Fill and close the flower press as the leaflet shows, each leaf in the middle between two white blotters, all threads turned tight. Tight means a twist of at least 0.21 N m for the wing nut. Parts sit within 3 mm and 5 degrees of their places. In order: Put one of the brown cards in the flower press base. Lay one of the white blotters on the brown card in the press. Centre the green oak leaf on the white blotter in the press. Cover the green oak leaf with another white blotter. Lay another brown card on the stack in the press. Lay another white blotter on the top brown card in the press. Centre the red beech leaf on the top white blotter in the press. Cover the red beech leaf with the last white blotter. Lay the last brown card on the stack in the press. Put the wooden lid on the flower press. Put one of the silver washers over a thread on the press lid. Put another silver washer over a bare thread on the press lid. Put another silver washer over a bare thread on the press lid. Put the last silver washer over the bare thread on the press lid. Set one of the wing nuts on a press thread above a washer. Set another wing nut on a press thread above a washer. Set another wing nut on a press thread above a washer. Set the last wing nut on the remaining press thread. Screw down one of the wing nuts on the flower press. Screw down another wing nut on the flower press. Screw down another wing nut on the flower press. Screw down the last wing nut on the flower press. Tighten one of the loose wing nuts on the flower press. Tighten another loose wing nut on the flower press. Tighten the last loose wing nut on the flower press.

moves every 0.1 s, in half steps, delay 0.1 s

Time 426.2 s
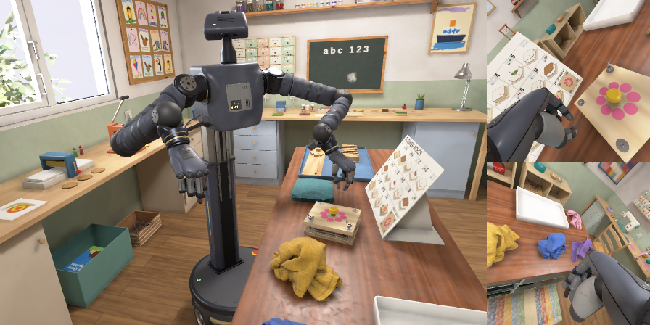C521 R468586419500600500557500418000t521544580i517548625m506543574r490540566l478539560e401568490 L590628518500600500428500569003t515466624i516440625m507456574r490460566l478461559e611560603

L500502500
hold
hold
B500500504
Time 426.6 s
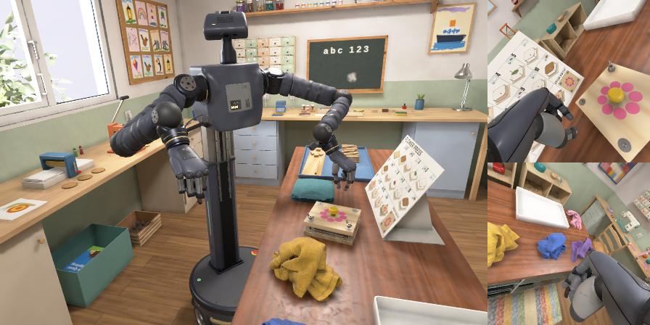C521 R468587419500600500557500418000t521544580i517548625m506543574r490540566l478539560e401568490 L590628518500600500428500569004t515467624i516439626m507456574r490460566l478461560e611560604

B500500512
B500500523
R504502500 L504504502 B500500533
B500500541
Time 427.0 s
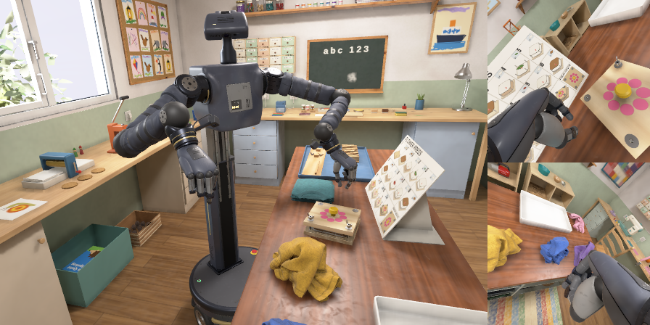C521 R476587419500600500561500421000t521544580i517548625m506543574r490540566l478539560e404568488 L593628523500600501425500566004t515467624i516439626m507456574r490460566l478461560e611560608

R506500503 B500500549
L502502502 B500500557
R504502502 L502502502 B500500564
B500500569
